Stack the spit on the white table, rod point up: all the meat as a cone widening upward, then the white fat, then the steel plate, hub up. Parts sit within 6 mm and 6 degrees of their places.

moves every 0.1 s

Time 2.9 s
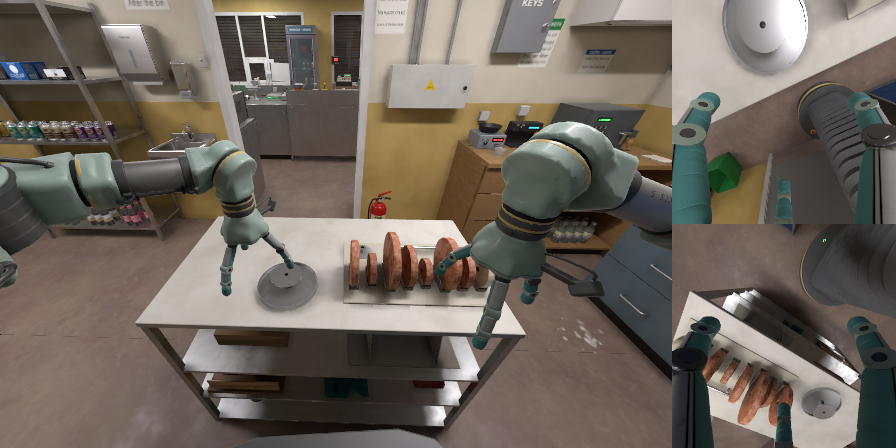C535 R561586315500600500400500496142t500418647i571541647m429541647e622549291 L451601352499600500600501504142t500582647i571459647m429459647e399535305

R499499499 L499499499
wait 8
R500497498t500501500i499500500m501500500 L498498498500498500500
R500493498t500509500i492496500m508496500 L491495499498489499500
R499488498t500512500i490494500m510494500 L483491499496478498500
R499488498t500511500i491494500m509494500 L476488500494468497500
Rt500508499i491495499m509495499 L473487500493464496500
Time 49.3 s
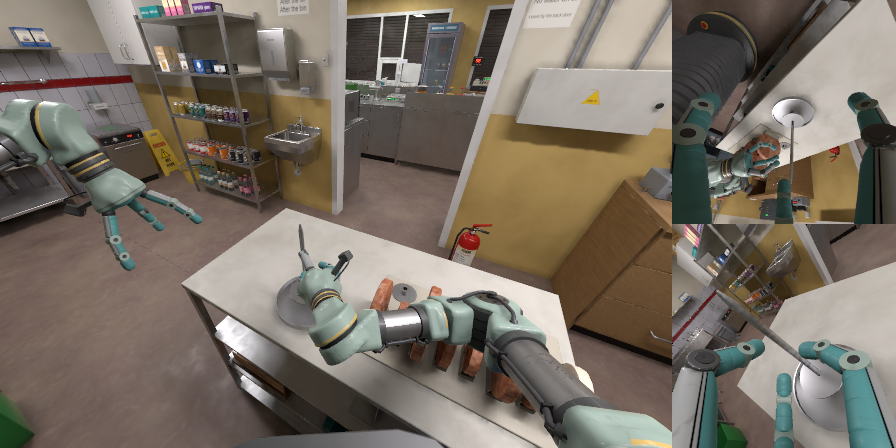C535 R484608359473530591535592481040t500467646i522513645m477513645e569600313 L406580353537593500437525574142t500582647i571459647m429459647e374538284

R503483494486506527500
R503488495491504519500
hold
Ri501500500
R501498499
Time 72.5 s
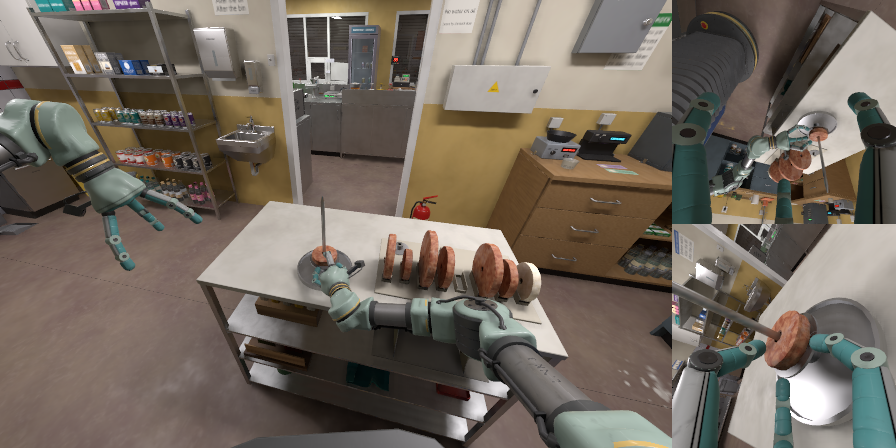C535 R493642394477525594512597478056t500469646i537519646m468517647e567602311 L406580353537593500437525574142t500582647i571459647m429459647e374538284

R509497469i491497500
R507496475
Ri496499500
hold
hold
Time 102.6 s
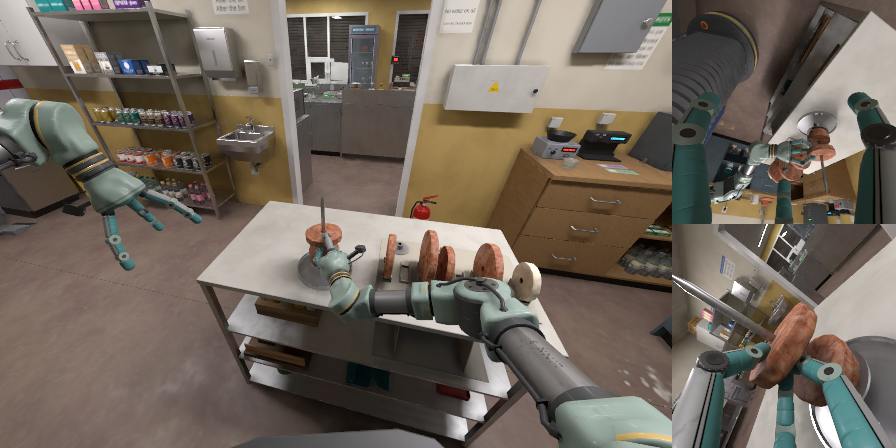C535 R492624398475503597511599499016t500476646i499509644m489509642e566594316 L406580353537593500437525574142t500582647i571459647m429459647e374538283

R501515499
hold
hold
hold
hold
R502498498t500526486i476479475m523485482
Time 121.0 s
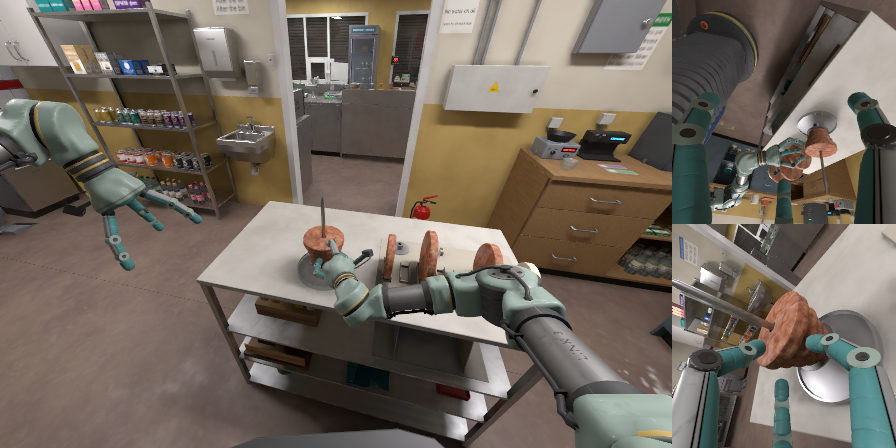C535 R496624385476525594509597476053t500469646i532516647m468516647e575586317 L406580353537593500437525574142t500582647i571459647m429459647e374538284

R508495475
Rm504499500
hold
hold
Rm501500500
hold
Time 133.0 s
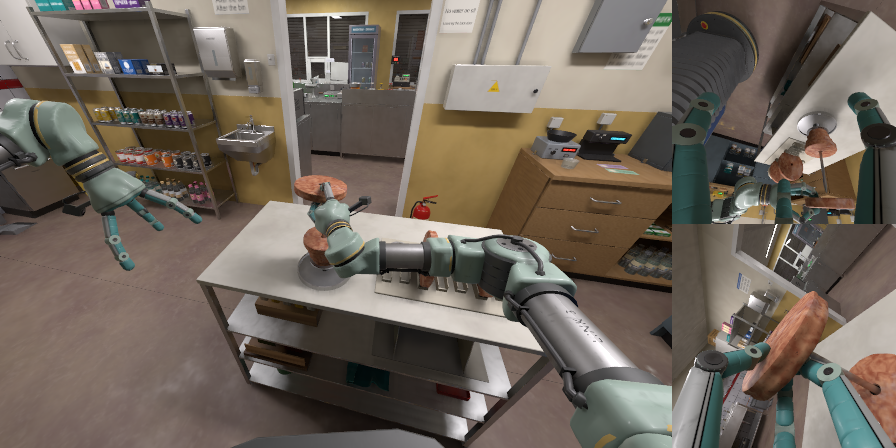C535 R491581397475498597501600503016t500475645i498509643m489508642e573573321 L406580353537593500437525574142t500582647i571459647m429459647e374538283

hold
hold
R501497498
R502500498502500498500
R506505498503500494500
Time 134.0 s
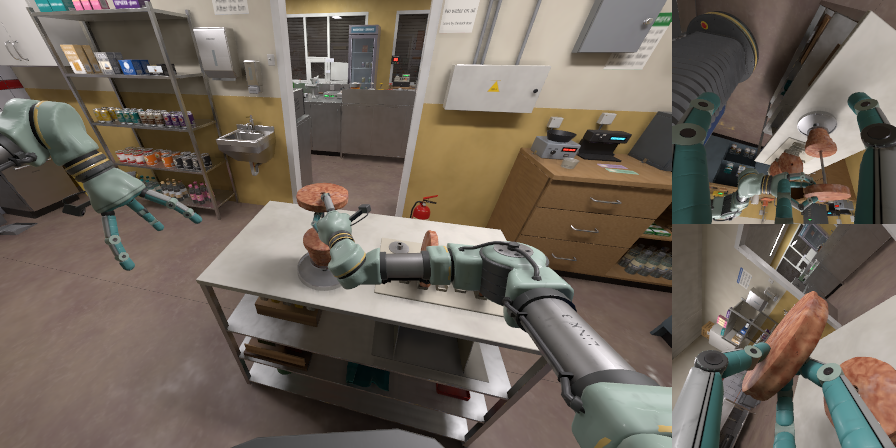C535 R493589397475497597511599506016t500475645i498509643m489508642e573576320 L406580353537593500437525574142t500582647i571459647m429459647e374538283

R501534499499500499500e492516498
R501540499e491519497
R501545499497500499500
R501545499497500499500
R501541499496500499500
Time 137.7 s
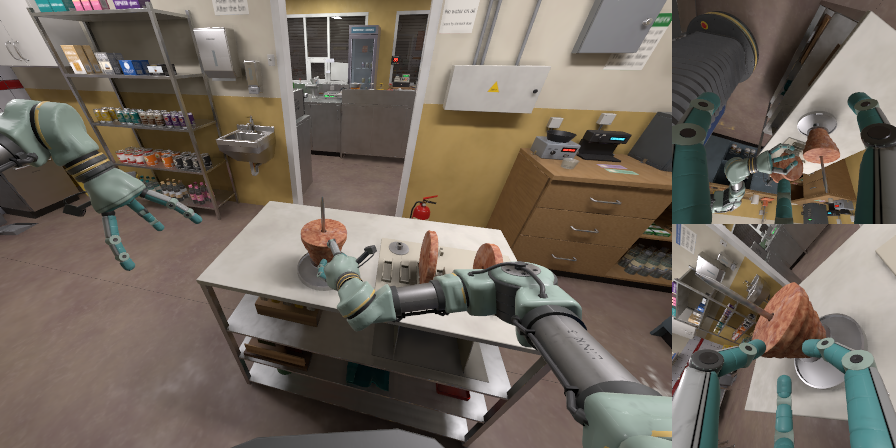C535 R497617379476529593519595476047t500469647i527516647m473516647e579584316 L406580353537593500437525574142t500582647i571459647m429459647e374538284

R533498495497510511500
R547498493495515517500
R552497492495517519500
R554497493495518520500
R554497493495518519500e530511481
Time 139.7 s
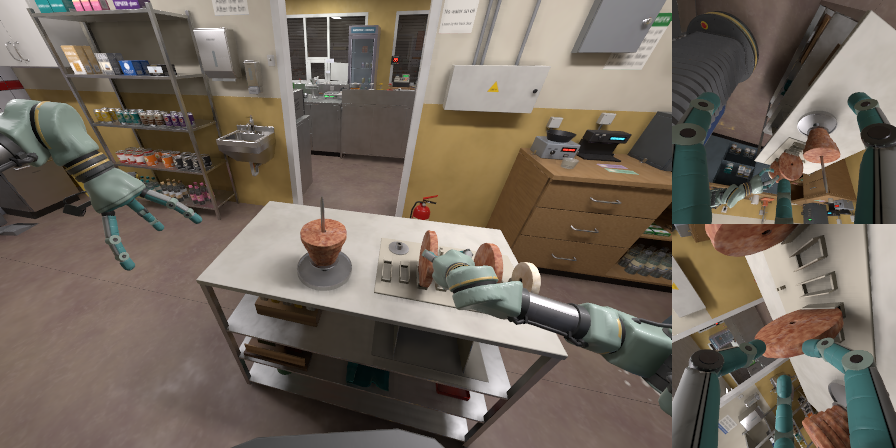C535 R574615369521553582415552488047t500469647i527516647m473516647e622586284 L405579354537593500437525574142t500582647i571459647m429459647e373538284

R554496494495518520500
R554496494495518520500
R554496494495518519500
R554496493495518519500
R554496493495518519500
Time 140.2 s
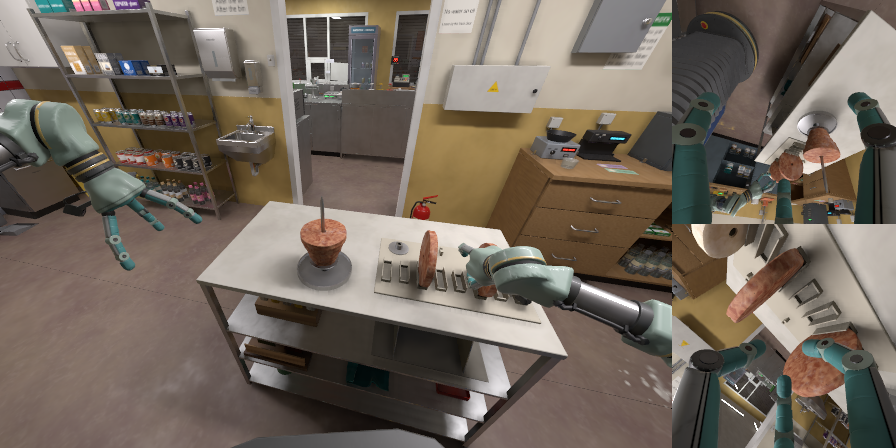C535 R595615367524564573404528507047t500469647i527516647m473516647e631579274 L405579354537593500437525574142t500582647i571459647m429459647e373538284

R554496493495518520500
R551496494495517519500
R538497495496512514500
R522497497498507508500
hold
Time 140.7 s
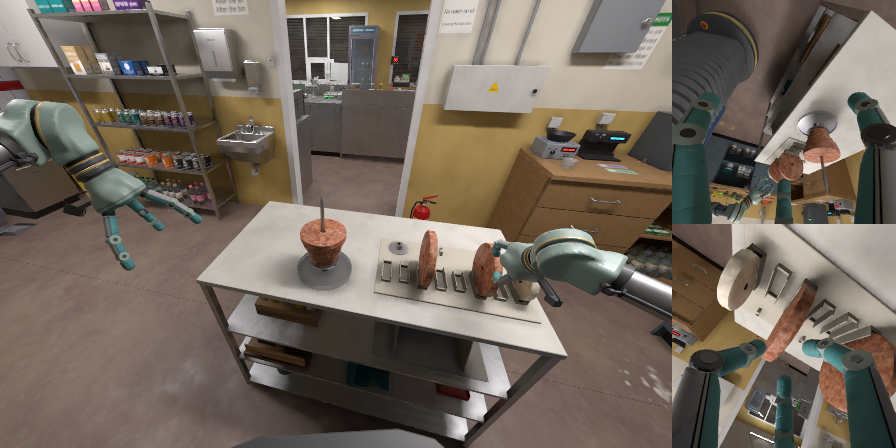C535 R612614365522573564404507525047t500469647i527516647m473516647e636573267 L405579354537593500437525574142t500582647i571459647m429459647e373538284

R502498499
hold
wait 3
R499499499
R499500499
hold
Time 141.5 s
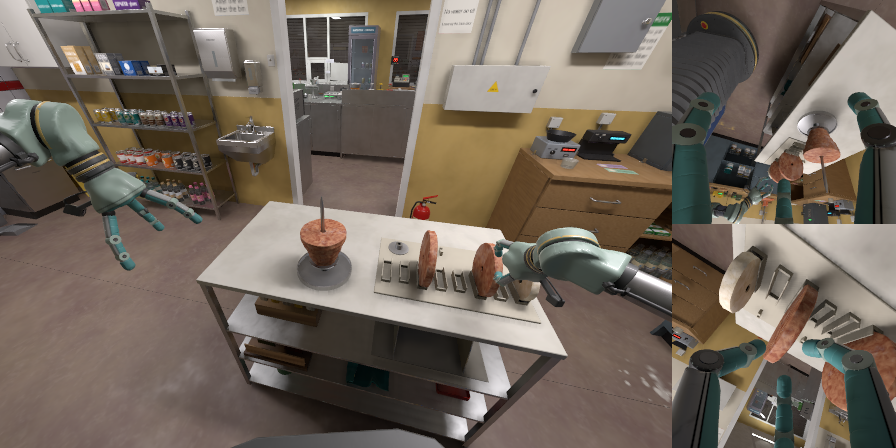C535 R613614365522574564404506526047t500469647i527516647m473516647e636573267 L405579354537593500437525574142t500582647i571459647m429459647e373538284

hold
hold
hold
R499510508500502500500
R499522518500503501500
R501535529e483521526
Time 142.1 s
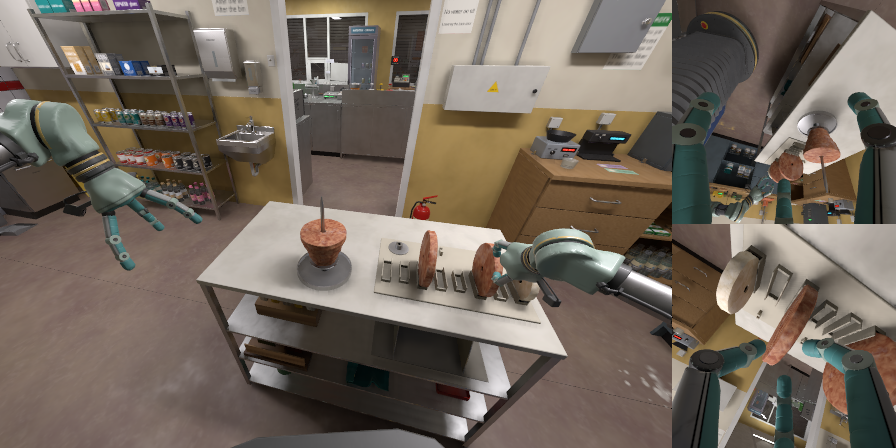C535 R613617367523574564404506527047t500469647i527516647m473516647e635574269 L405579354537593500437525574142t500582647i571459647m429459647e373538284

R504540534
R506538532500501500500
R506531526
R504519516
hold
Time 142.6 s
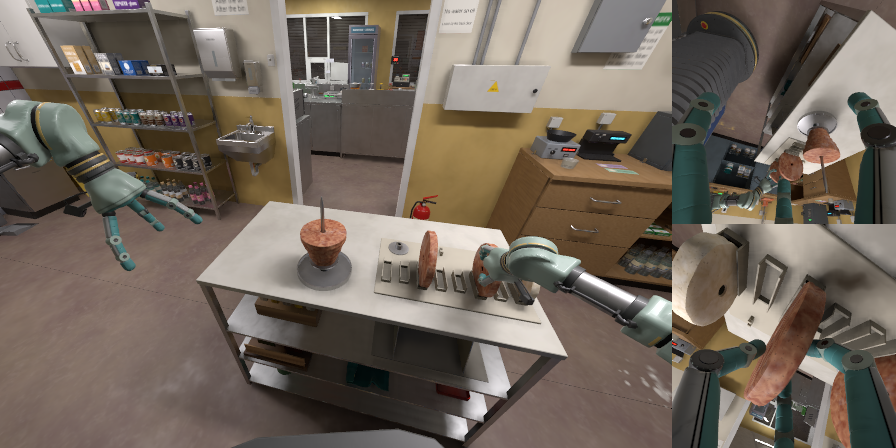C535 R615631378524574563404506529047t500469647i527516647m473516647e629582276 L405580353537593500437525574142t500582647i571459647m429459647e373538284

hold
hold
hold
hold
R500499499
Rt500505500i496498500m504497500
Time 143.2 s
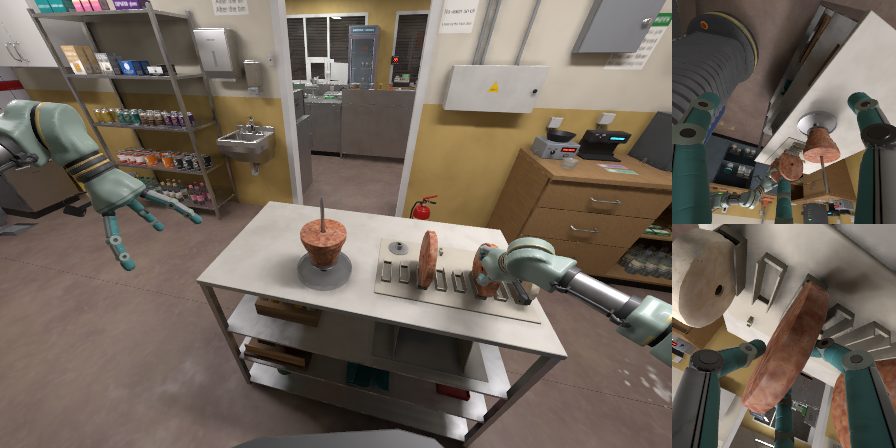C535 R615632379524574563404506529047t500469647i527516647m473516647e629583277 L405580354537593500437525574142t500582647i571459647m429459647e373538284

Ri496497500m505497500
Rt500506500i496497500m505497500
Rt500506500i496497500m505497500
Rt500500499i496497500m505497500
Ri495498500m505497500
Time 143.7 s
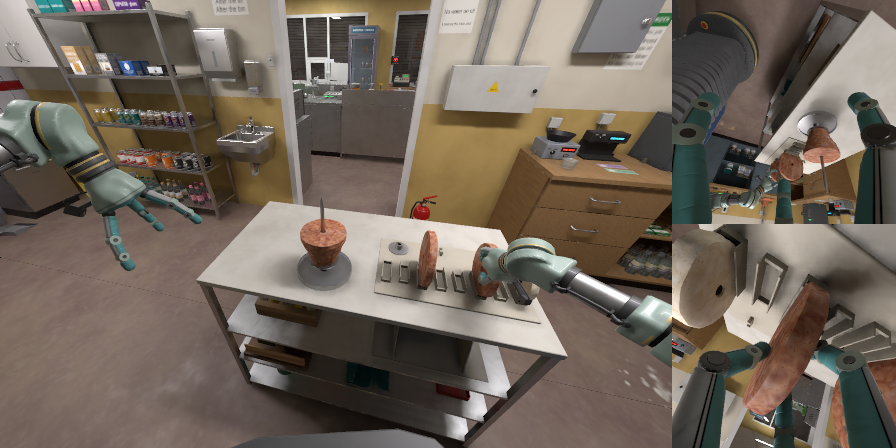C535 R615632379524574563404506529034t500474647i521512647m480512647e629583277 L405580354537593500437525574142t500582647i571459647m429459647e373538284

Ri500500499m506496499
Ri501501500m506496499
Rm506496499
Rt500499500
Rm505496499
Rm505496499
Rt500501500i499499499m502498499
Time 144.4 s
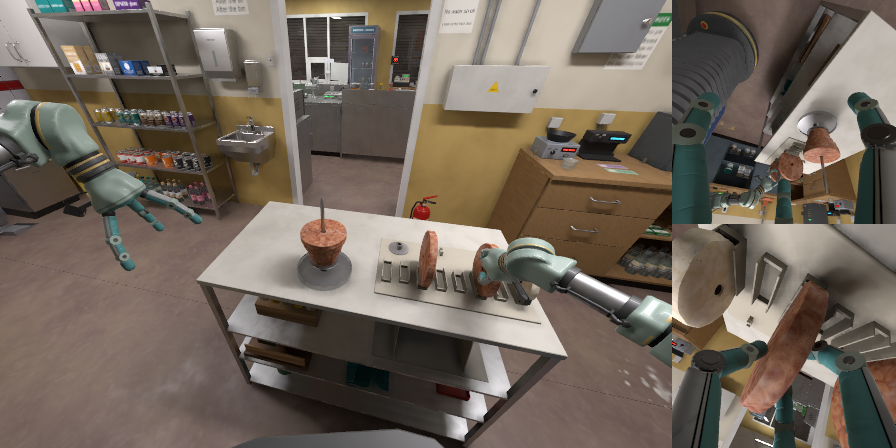C535 R615632379524574563404506529031t500471646i521513647m487509647e629583277 L405580354537593500437525574142t500582647i571459647m429459647e373538284

Rt500514495i483490492m516490490
Rt500527487i469482479m529482476
Rt500534480i463479469m535477465
R500497499t500533480i475482478m526477472
R500490498t500533481i475481477m528478470
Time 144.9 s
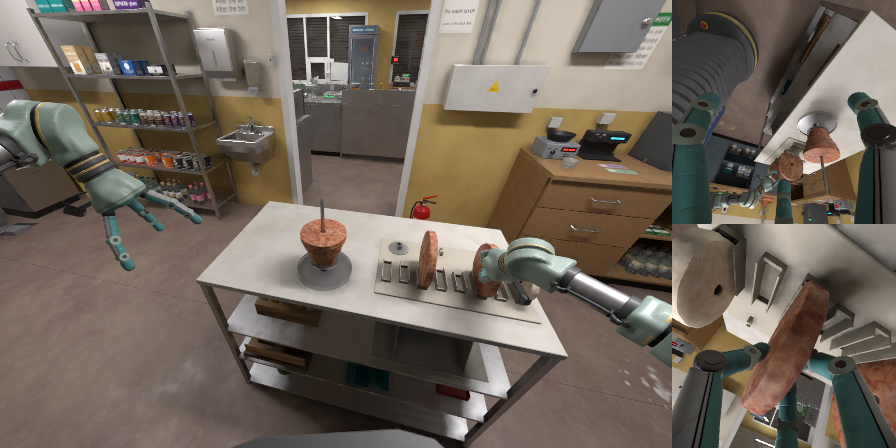C535 R615632379523574563404506529014t500475645i507509641m497508642e629583277 L405580353537593500437525574142t500582647i571459647m429459647e373538284

R500481498t500532482
R500469496
R499460493
R497450487501500499500m527477471
R493445483501499498500
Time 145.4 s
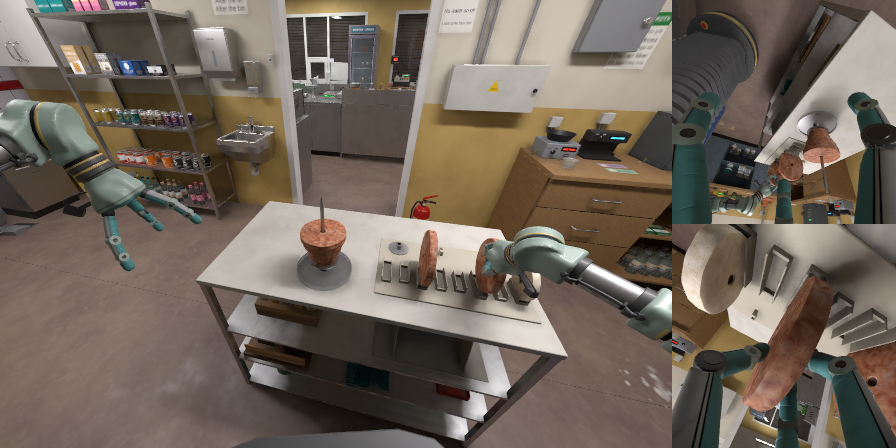C535 R615623378523574563404505529014t500475645i508509641m498508642e630579276 L405580353537593500437525574142t500582647i571459647m429459647e373538283

R486444483502497495500
R477449487503495493500
R465457494505492488500
R455465500507489485500
R447471505508487481500
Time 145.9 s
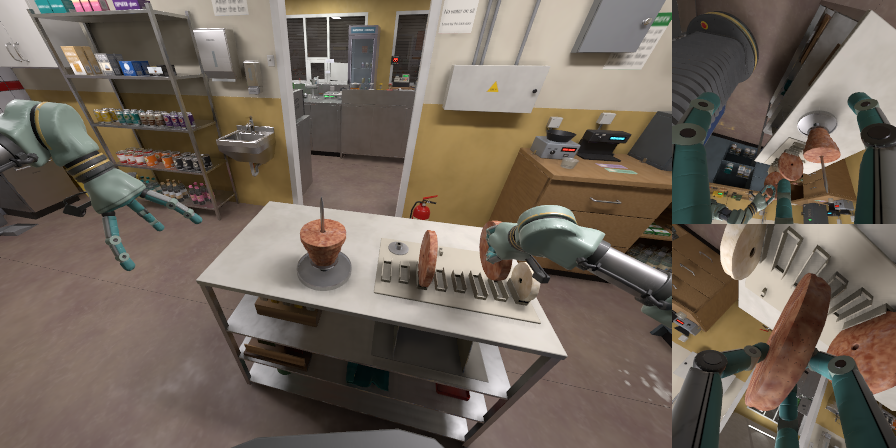C535 R606605374526569568404514522014t500475645i508508641m499508643e630574277 L405580354537593500437525574142t500582647i571459647m429459647e373538284

R444473507509486480500
R442474508510486479500
R442475508510485479500
R442475508510485479500
R443475508510485479500
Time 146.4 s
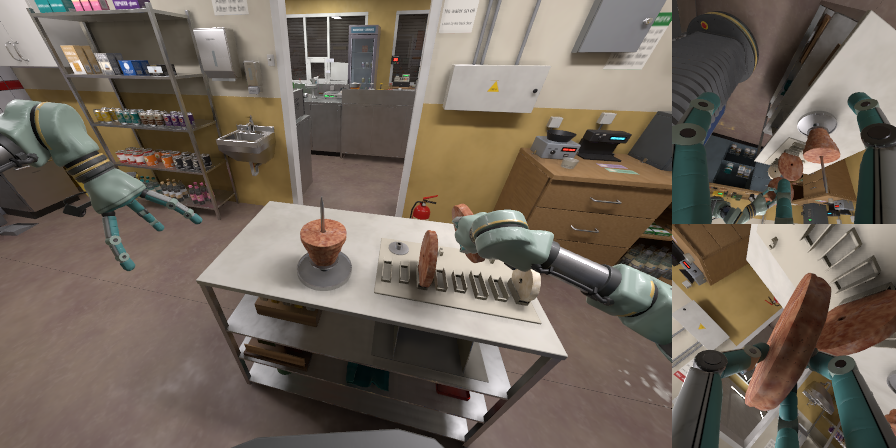C535 R585596378528553580408538507014t500475645i508508641m499508643e622577288 L405580353537593500437525574142t500582647i571459647m429459647e373538284

R443475508510485479500e470504532
R443475508510485479500e469502531
R443475508510485478500e469500530
R443476508510485478500e467500529
R443476508510485479500e468498527
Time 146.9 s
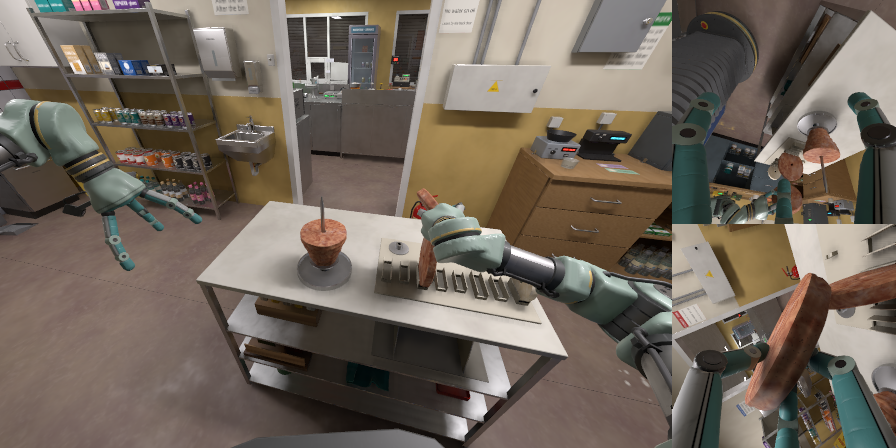C535 R563586383524536590422562496014t500475645i508508641m499508643e611578300 L405580353537593500437525574142t500582647i571459647m429459647e373538283

R444476508510485479500e468495526
R444475508510485479500e470492524
R445475508510485479500e470489523
R445475508510485479500m526477470e470487522
R445476508510485479500e470484521
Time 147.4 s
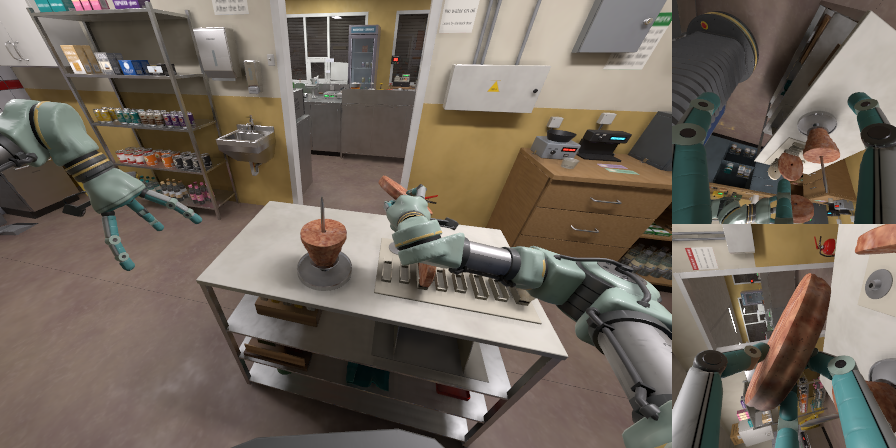C535 R541578387513519597443582491014t500475645i508509641m499508642e600575309 L405580353537593500437525574142t500582647i571459647m429459647e373538283

R445480508510485479500e471485519
R446484508510486480500e471483518
R446489508510486481500
R447495508509487481500
R448501508509487482500
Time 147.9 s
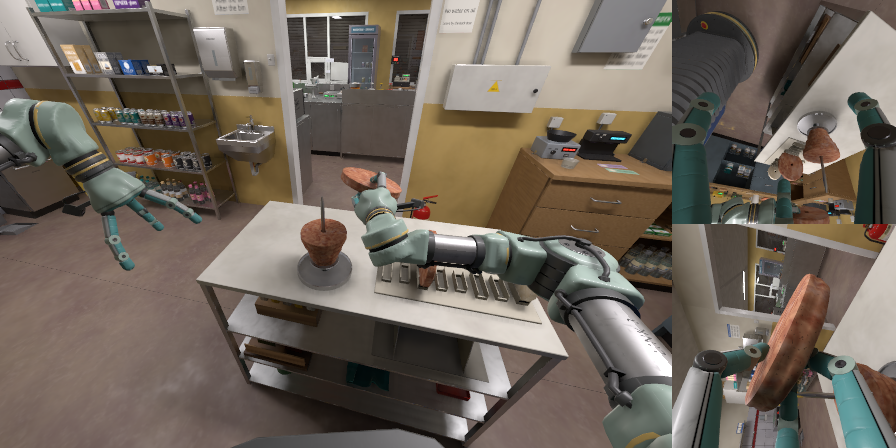C535 R519572391497506600469595493015t500475645i508509641m499509643e589569316 L406580353537593500437525574142t500582647i571459647m429459647e374538283

R449506508508488483500
R450512508508488484500
R450516508508488484500
R450519508508488484500
R453519507507489485500e466497509
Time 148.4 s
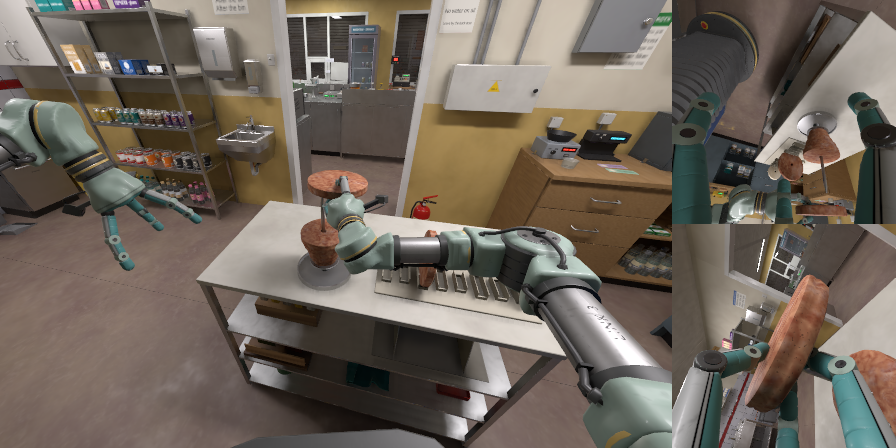C535 R499577395482499598491600499015t500475645i508509641m499509642e577568320 L406580353537593500437525574142t500582647i571459647m429459647e374538283

R466513505505492489500e472496507
R481506502
hold
R500498498
hold
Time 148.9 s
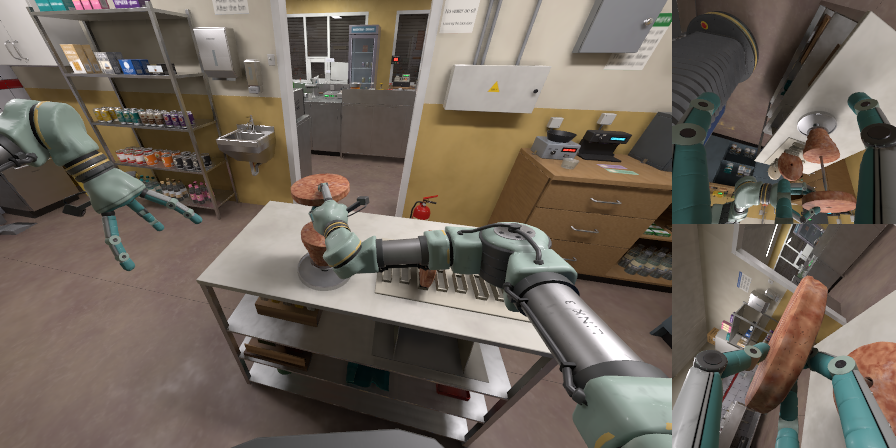C535 R490581397475498597501600503015t500475645i508509641m499509642e572567322 L406580353537593500437525574142t500582647i571459647m429459647e374538283

hold
hold
hold
hold
R502496498
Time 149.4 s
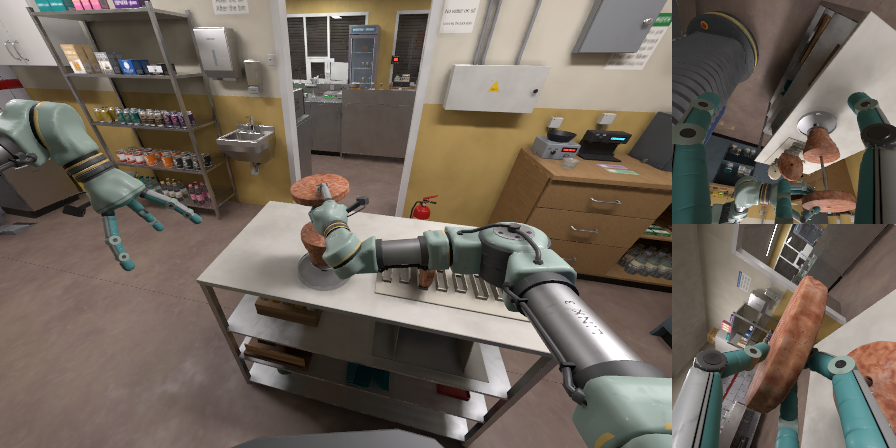C535 R490581397475498597501600502015t500475645i508509641m499509642e571567322 L406580353537593500437525574142t500582647i571459647m429459647e374538283

hold
hold
hold
hold
R504503501500500505500
R506509502499501508500
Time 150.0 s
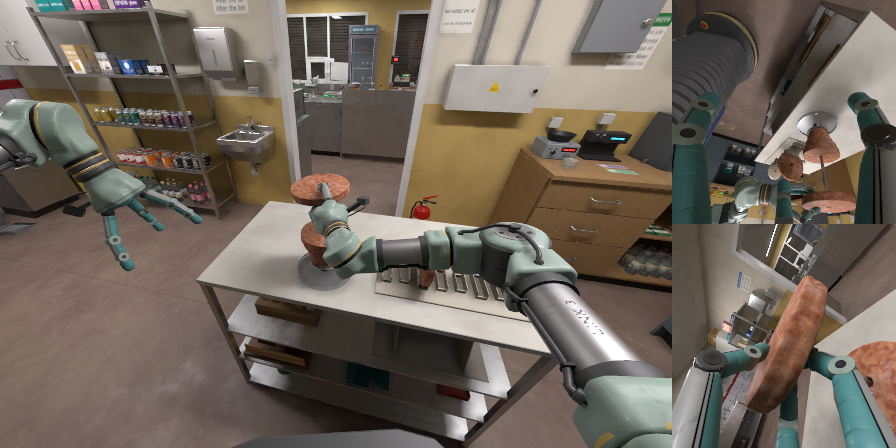C535 R490582397475498597499600502015t500475645i508509641m499509642e572567322 L406580353537593500437525574142t500582647i571459647m429459647e374538283

R507516503499501509500
R506520502
R504524500500500504500
R503527499
R501534498499500500500
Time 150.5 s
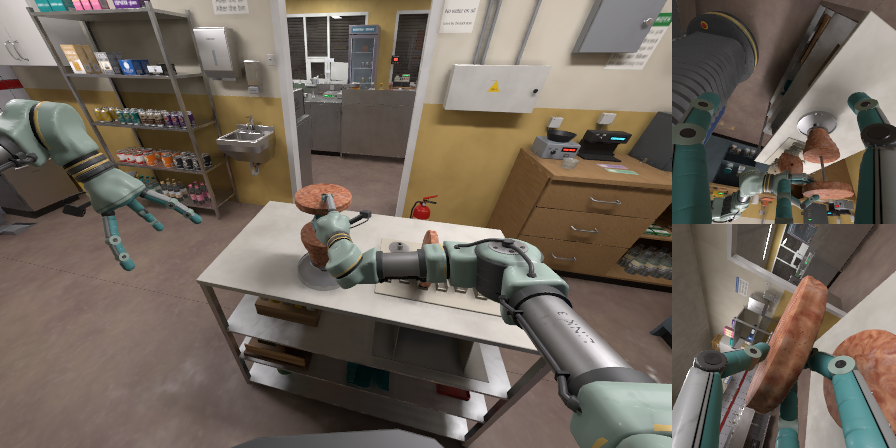C535 R492591398476498597492600501015t500475645i508509641m499509642e572574321 L406580353537593500437525574142t500582647i571459647m429459647e374538283

R501539499497500499500e491518498
R500540499496500499500
R500537499495500499500
R500530499496500499500
R501523499496500499500
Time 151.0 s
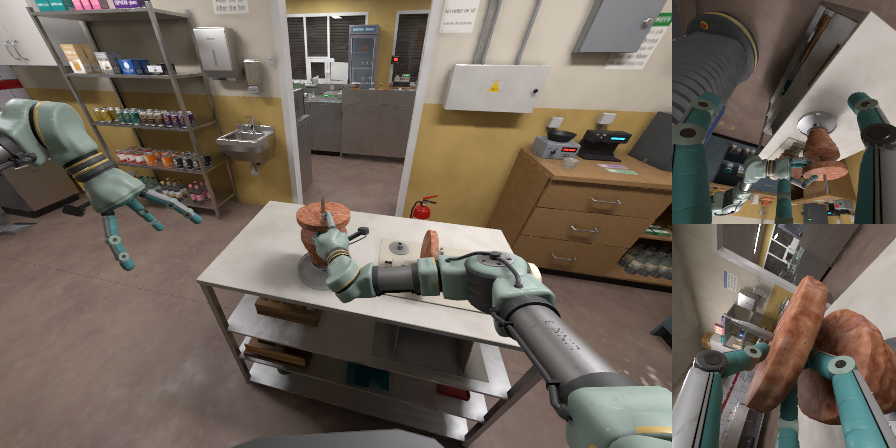C535 R491606399476504597494600494015t500475645i508509641m499509642e569581320 L406580353537593500437525574142t500582647i571459647m429459647e374538283

R501513499
hold
hold
hold
hold
R501499498500500500500t500525488i479485484m522483479
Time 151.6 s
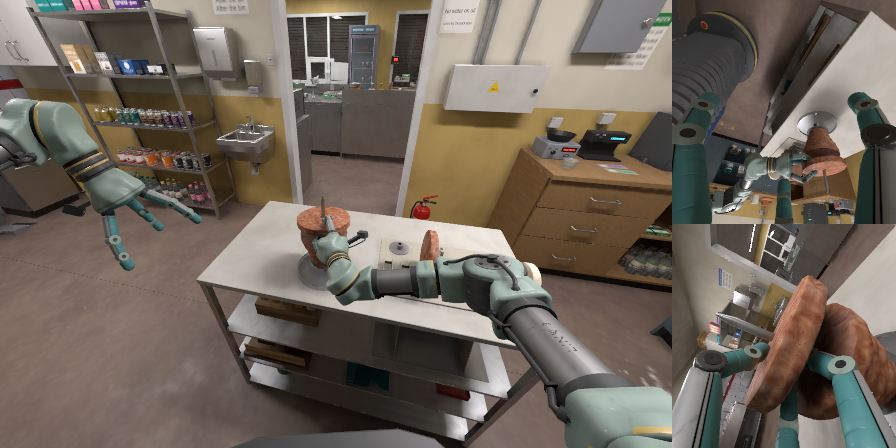C535 R491609399476506597494600492015t500475645i508509641m499509642e569582319 L406580353537593500437525574142t500582647i571459647m429459647e374538283

Rt500509497i492494496m508493495
R502499497t500499500i501500500m499500500
Rt500498500i501501500m498501500
R502498497t500497500i502501500m497501500
R502499497499500500500t500496500i503501500m497501500
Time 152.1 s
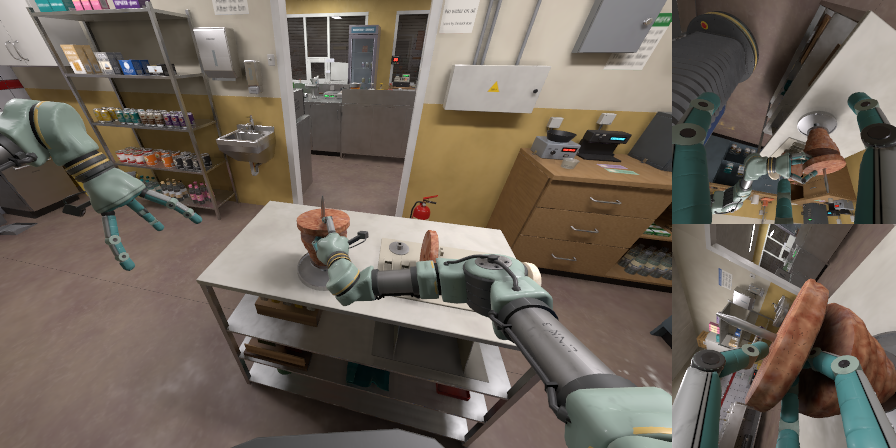C535 R492609398476506597494600492021t500472645i511511642m496512644e569582319 L406580353537593500437525574142t500582647i571459647m429459647e374538283

R502501494493500498500t500493500i511503502m484505501
R504501490487500497500t500495501i515504504m478508502
R505500485482500495500t500499501i517505504m475508502
R506501481481500495500t500502501i516503503m479505502
R506501478482500495500i512502502m484501501
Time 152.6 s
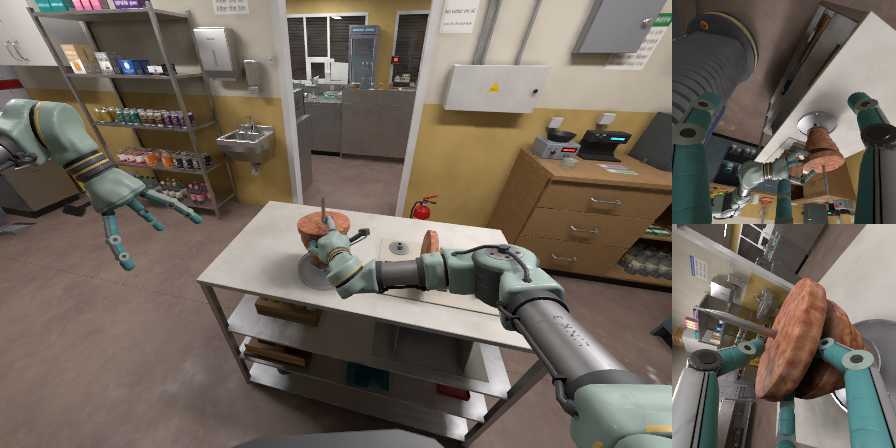C535 R493610394477524594499597475052t500469647i529517647m470522646e572577320 L406580353537593500437525574142t500582647i571459647m429459647e374538283

R506502477486500496500i508502501m489497500e507483502
R506502478491500498500i504501500m494494500e506489501
R506503477i501500500m499493500
R507503477i499501500m503494500
R508502475i497501500m506495500
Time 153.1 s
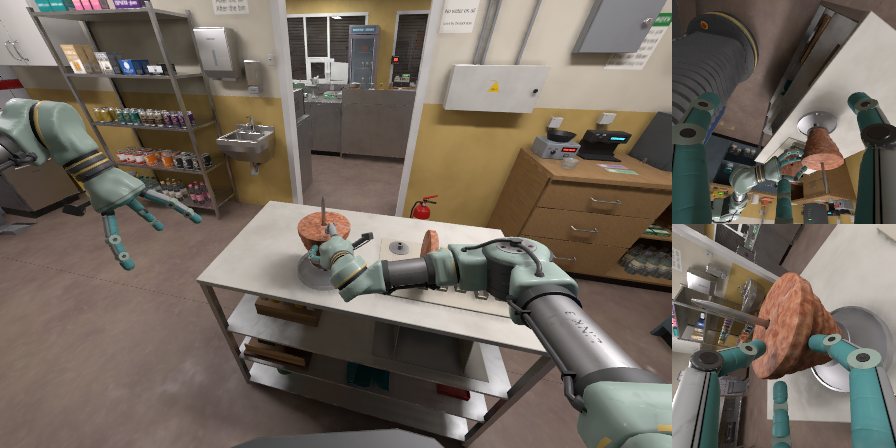C535 R495612386477535591501594465057t500469647i535519648m463516646e575574320 L406579353537593500437525574142t500582647i571459647m429459647e374538283

R509498471i495497499m509498500
R509497467i494498499m508500500
R507495473i495498499m507501500
R505496483
Ri498499500
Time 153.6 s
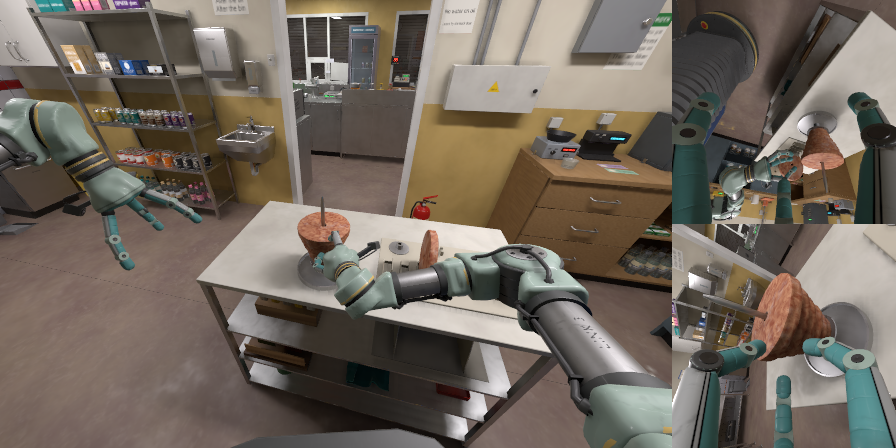C535 R497611377477535591501594465047t500469647i528516647m473515646e579576319 L406579353537593500437525574142t500582647i571459647m429459647e374538284

hold
Ri499500500
hold
R503498498499501501500
R512499498498506505500
R522499498496511511500
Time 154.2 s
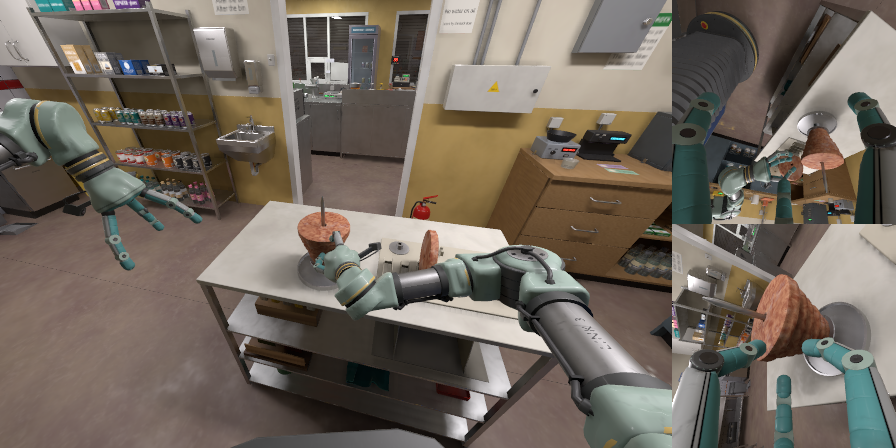C535 R498611377479535591498593464046t500469647i527516647m473515646e579576319 L406579353537593500437525574142t500582647i571459647m429459647e374538284

R530499499495516515500
R535499499495518517500
R536498499495519518500
R536499499495519518500
R536499499495519518500e513512491
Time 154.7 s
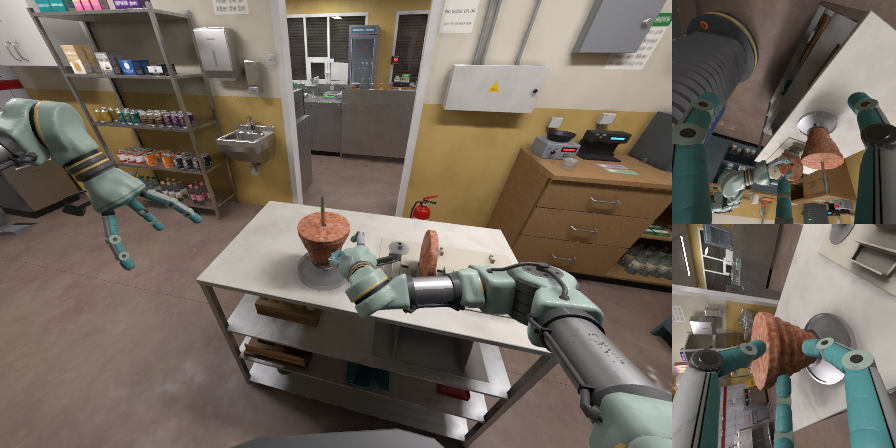C535 R511611377492538592469587461046t500469647i527516647m473515646e585583315 L406579353537593500437525574142t500582647i571459647m429459647e374538284

R535499498495519518500
R536498499494520518500
R536498499494520518500
R536498499494520517500
R536499499495519517500
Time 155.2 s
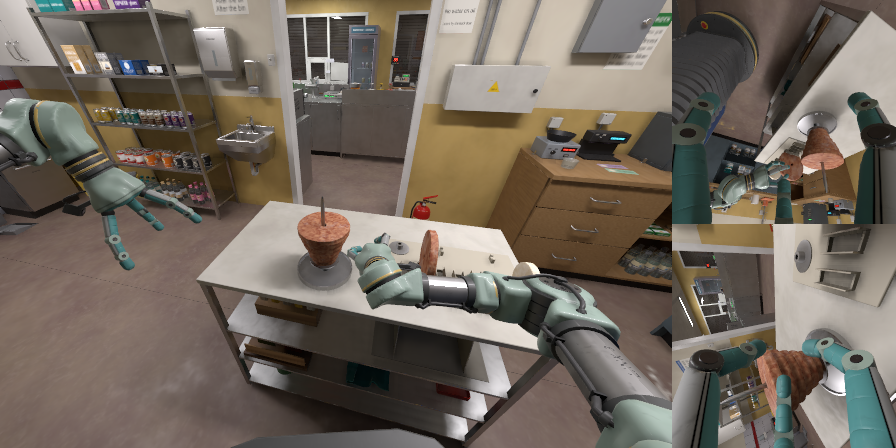C535 R525612376506545589440573467046t500469647i527516647m473515646e590587311 L406579353537593500437525574142t500582647i571459647m429459647e374538284

R536499498495519517500
R537499499495519518500
R536498499494519518500
R536498499494519518500
R536498499494519518500
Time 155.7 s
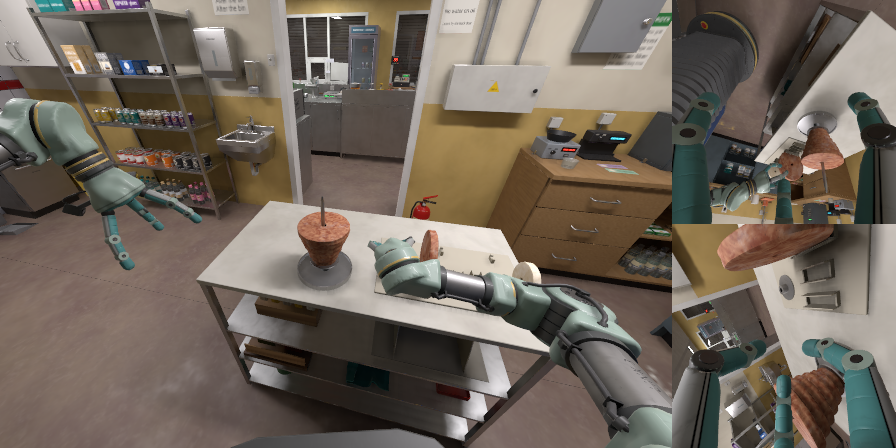C535 R539612376516554583418554480046t500469647i527516647m473515646e595590307 L405579353537593500437525574142t500582647i571459647m429459647e374538284

R536498499495519518500e513496493
R537499499495520518500
R537499499494519517500
R537498499494519518500
R536498499494519518500
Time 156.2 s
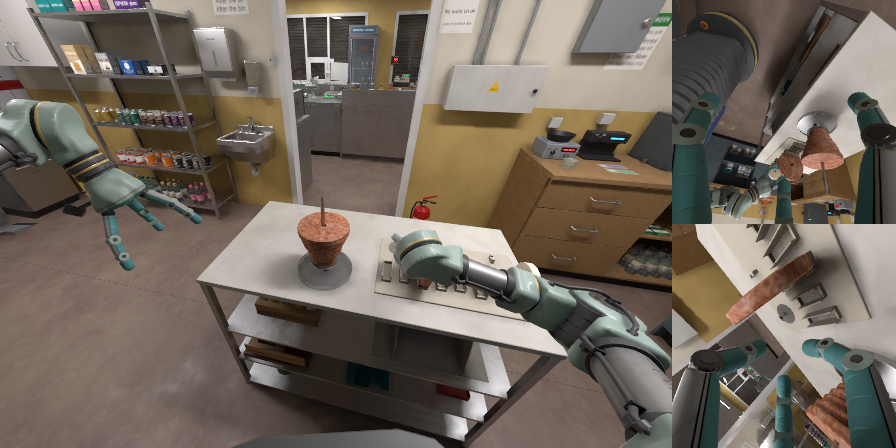C535 R553612376522564573405532500046t500469647i527516647m473515646e601589304 L405580353537593500437525574142t500582647i571459647m429459647e374538284

R536498500494519518500
R536498500494519518500
R537498500494519517500
R535498499495519517500
R526498499496514512500
